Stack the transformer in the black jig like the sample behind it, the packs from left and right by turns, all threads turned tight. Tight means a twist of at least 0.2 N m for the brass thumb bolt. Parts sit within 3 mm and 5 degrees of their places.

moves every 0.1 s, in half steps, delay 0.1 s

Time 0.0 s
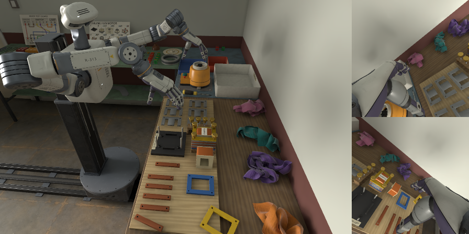C538 R489611415500600500599500489096t515488623i521606624m504606625r487607622l472604602e386566392 L525613527500600500401500510096t515512623i521394624m504394625r487393622l472396602e471600600

hold
B505500500
B518500500
B531500500
B536500501
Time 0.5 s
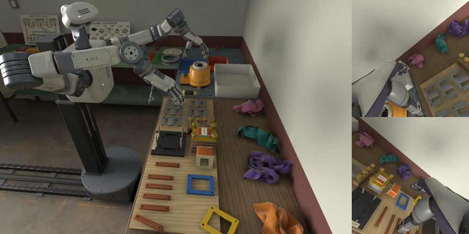C538 R494610415501600500599499489096t515488623i521606624m504606625r487607622l472604602e392566391 L529612527501600500401501510096t515512623i521394624m504394625r487393622l472396602e477600599

B528500501
hold
hold
hold
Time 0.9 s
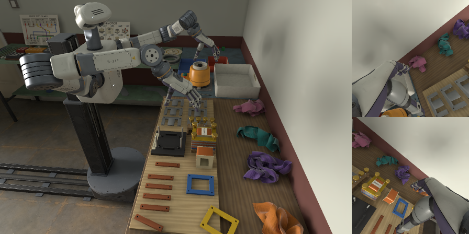C538 R505612414499600500599501490096t515488623i521606624m504606625r487607622l472604602e400566390 L540614526499600500401499510096t515512623i521394624m504394625r487393622l472396602e485600599

hold
hold
hold
hold
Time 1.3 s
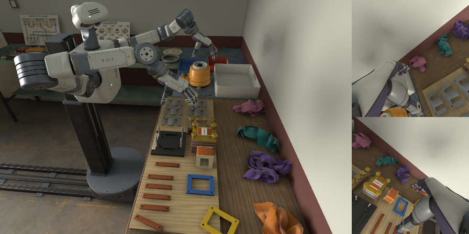C538 R503611414500600500599500490096t515488623i521606624m504606625r487607622l472604602e399566390 L538613526500600500401500510096t515512623i521394624m504394625r487393622l472396602e484600599

hold
hold
hold
hold
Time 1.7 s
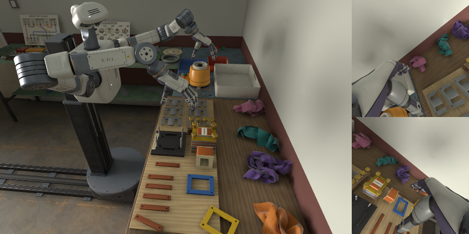C538 R502611414500600500599500490096t515488623i521606624m504606625r487607622l472604602e399566390 L538613526500600500401500510096t515512623i521394624m504394625r487393622l472396602e484600599

hold
Ri501500500r500487501l500497502
Ri502500500m501500500r500460494l502476507
Rm502500500r502439468l506444494
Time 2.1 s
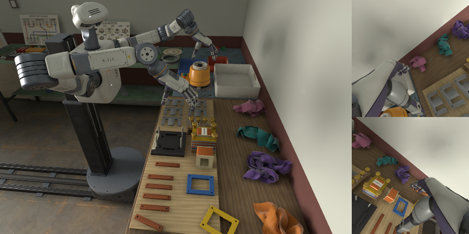C538 R502611414500600500599500490096t515488623i522606624m504606625r487600622l472603603e399566390 L538613526500600500401500510096t515512623i521394624m504394625r487393622l472396602e484600599

Ri502500500m502500500r503448451l507438465
Rr502474452l505460454
Rr501494473l502489463
Rl500500487
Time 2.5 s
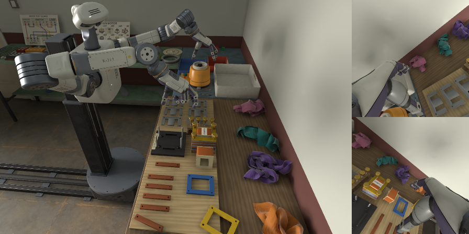C538 R502611414500600500599500490096t515488623i524605624m506606625r490540572l479537569e399566390 L538613526500600500401500510096t515512623i521394624m504394625r487393622l472396602e484600599

Rl501500497
Rr500500499l501500498
Rl500501497 Li501500500r500513502l500503502
Li502500500m501500500r500546492l502524507
Lm502500500r502562468l506556494
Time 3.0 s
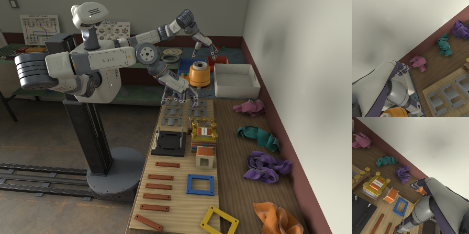C538 R502611414500600500599500490096t515488623i524605624m506606625r490540567l479539560e399566390 L538613526500600500401500510096t515512623i522395624m504394625r487410623l472402605e484600599

Li502500500r503551450l507562465
Lr502523453l505539452
Lr501505474l501511465
Ll500498486
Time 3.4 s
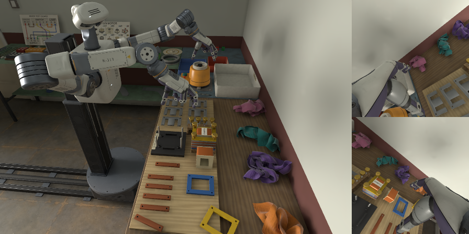C538 R502611414500600500599500490096t515488623i524605624m506606625r490540567l478539560e399566390 L538613526500600500401500510096t515512623i524395624m506394625r490460572l479462568e484600599

Rt500501500i500499500m500498500 Lt500498501i500503501m500502500r500500497l500499495
R505516494500510500500 Lt500488501i500515501m500512500l501500497
R513538482500526500500m500499500
R522564471500544500500 Lt500486501i500511500m500512500
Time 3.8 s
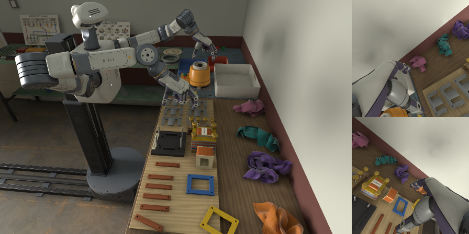C538 R503613413500600500599500485096t515489623i524604624m506605625r490540566l478539560e399566391 L538613526500600500401500510088t515506624i524404626m506400625r490460566l479461560e484600599

R529582460500558500500 Lt500488500i500510500m500512500
R532596455498566499500e564474534 Lt500487500i500511500m500512500
R534600454498568499500e578502516 Lt500488500i500511500m500512500
R535602452498570499500e589534499 Lt500494500i500505500
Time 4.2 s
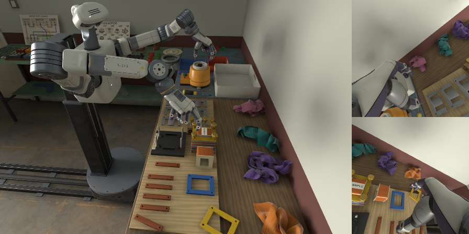C538 R510633404500600499581500441096t515489623i524604624m506605625r490540566l478539560e412561397 L538613526500600500401500510056t515488624i524419626m506417625r490460566l479461560e484600599

R536602450501570498500e592550496 Lt500490499i500504499m500505499r500499499l500500499
R536604450499570497500e595558499 Lt500498500i500504500m500505500r500499500l500500499
R535602452498570499500e600556513 Lt500497500i500503500l501500500
R533602456498570499500 Lt500492499i500506499m500505499r500500499l500500499
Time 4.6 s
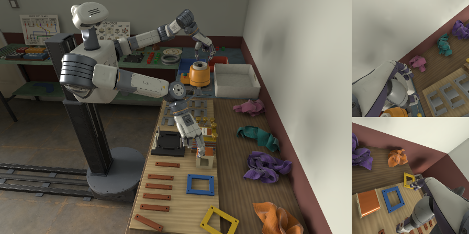C538 R516651395500600499549499413096t515489623i524604624m506605625r490540566l478539560e427569396 L538613526500600500401500510044t515482624i524424625m506423625r490460566l479461559e484600599

R531604457501568498500 Lt499500500i500501500m501501500r500501500l500500501
R528604462499558497500 Lt500501500r500501500
R522602466498546499500 Lm500499501r500500501l500500501
R516588474500534500500 Lt500501500i500499500
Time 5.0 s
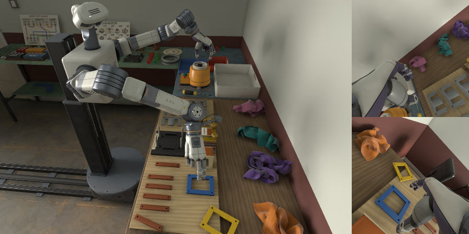C538 R522673386500600499506499400096t515489623i524604624m506605625r490540566l478539560e447581403 L538613526500600500401500510041t515481624i524426625m507425625r490460566l478461560e484600599

R510560483500524500500e541542525
R505530494e524516520
R503508499498504499500e510502511
Re501498503
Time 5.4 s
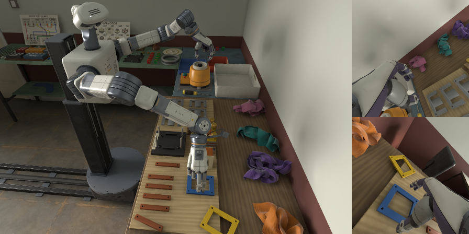C538 R524684383500600499491499400096t515489623i524604624m506605625r490540566l478539560e456591408 L538613526500600500401500510042t515482624i524425625m506425625r490460566l478461560e484600599

hold
hold
hold
hold
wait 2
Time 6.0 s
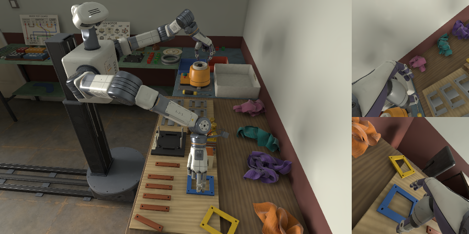C538 R524683383500600498491498400096t515489623i524604624m506605625r490540566l478539560e456591408 L538613526500600500401500510042t515482624i524425625m506425625r490460566l478461560e484600599

hold
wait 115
R481482489500484500500e464484468
R460462477500466500500e427470438
R439442465503450499500
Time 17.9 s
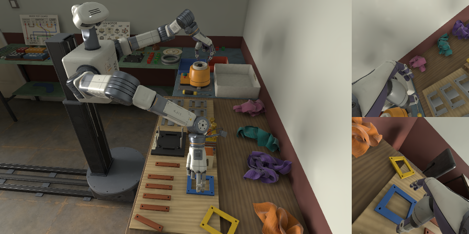C538 R521680381500600498502498400096t515489623i524604624m506605625r490540566l478539560e449588402 L538613526500600500401500510042t515482624i524425625m506425625r490460566l478461560e484600599

R428432460503442499500
R421426457502436501500
R422428460502434501500
R425432461500438500500
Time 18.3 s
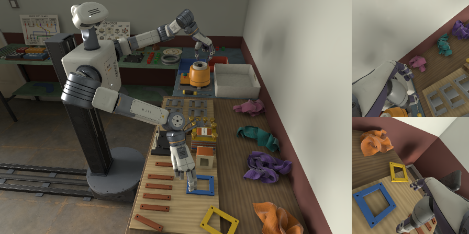C538 R505665373500600500545500411096t515489623i524604624m506605625r490540566l478539560e418582385 L538613526500600500401500510042t515482624i524425625m506425625r490460566l478461560e484600599

R431438464500444500500e343590439
R441444466499450502500e361644448
R449454472501456503500e406680466
R465468480501468503500e451650487
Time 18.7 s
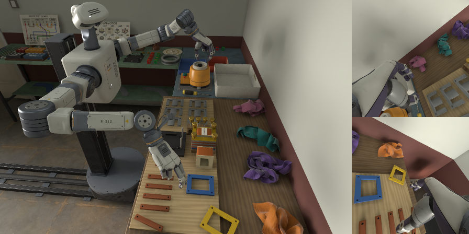C538 R494655367501600500572499430096t515489623i524604624m506605625r490540566l478539560e395598376 L537613526500600500401500510042t515482624i524425625m506425625r490460566l478461560e484600599

R483486490502484501500e485578500
Re497522501
hold
hold
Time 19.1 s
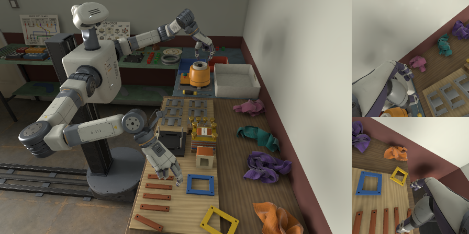C538 R491652365500600501579500439096t515489623i524604624m506605625r490540566l478539560e389619375 L538613526500600500401500510042t515482624i524425625m506425625r490460566l478461560e484600599

hold
hold
hold
hold
hold
